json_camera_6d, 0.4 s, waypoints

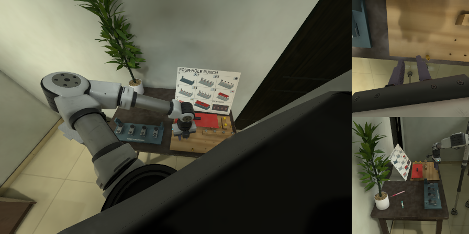R 40 114 653, 0 60 80, 98 -16 13, 27. Camera 703, 0 -60 -80
{"arm": {"position": [0.040, 0.114, 0.653], "rotation": [-0.208, -0.782, 0.588, 0.978, -0.165, 0.127], "gripper": 0.027}}

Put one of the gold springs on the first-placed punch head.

{"arm": {"position": [0.101, 0.157, 0.653], "rotation": [-0.216, -0.775, 0.594, 0.976, -0.170, 0.134], "gripper": 0.027}}
